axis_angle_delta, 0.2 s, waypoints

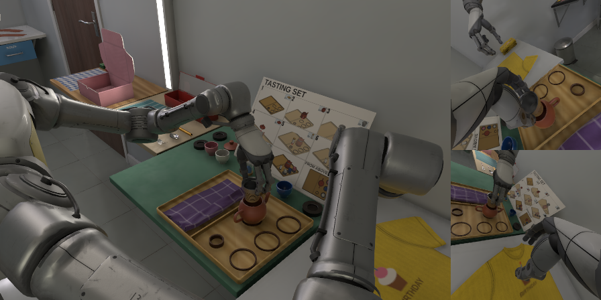R 625 -358 212, 1 1 -100, 59 81 1, 65, tips 12 11 134, 26 91 135, 7 92 135, -11 43 71. L 585 -72 133, 0 -2 -100, -6 100 -2, 51, tips 13 -16 134, 26 -84 135, 7 -84 135, -11 -47 60. Base. Camera 144 -686 698, 43 74 -52, 86 -52 -2

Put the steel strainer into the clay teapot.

right position: 0.0 0.0 0.0; thumb: 0.0 0.0 0.0; index: 0.0 0.0 0.0; ring: 0.0 0.0 0.0
left position: 0.2 0.1 -0.9; rotation: 0.11 0.12 0.99 0.5; gripper: 3.6; thumb: 0.0 -1.3 -0.2; index: -0.1 0.6 -0.1; middle: 0.0 0.6 -0.2; ring: 0.0 0.1 0.0
base: 0.0 0.0 0.0
